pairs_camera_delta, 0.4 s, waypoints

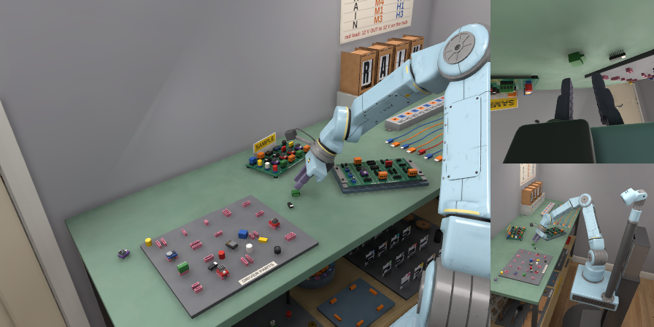R 143 41 1031, -55 71 45, -9 48 -87, 25. Base. Camera 577, -8 -88 -47

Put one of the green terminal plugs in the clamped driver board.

position x=-8 y=-4 z=+9 rotation rx=-3.9 ry=-32.0 rz=-15.7 | base forward=+0 left=+0 turn_left=+0.0
